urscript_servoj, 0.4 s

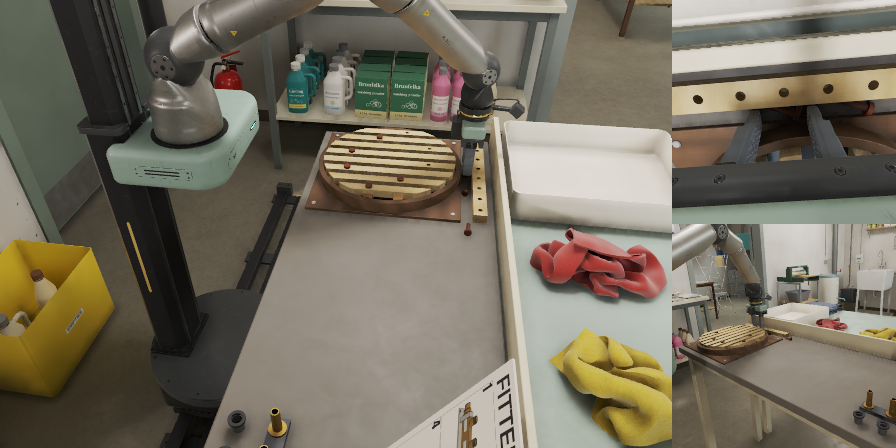R joints 1 57 20 80 -23 47 27, 642 123 30, 0 0 -100, 0 -100 0, 44. Torso joints 550. Base. Camera 545 -972 703, -15 77 -62, 98 17 -2
servoj([0.0137, 1.0035, 0.3474, 1.3948, -0.4074, 0.8142, 0.4641])
rq_move(152)
set_torso([0.550])
set_base([0.000, 0.000, 0.0000])

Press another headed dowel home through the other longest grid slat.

servoj([0.0079, 1.0277, 0.3384, 1.3889, -0.4119, 0.7939, 0.4667])
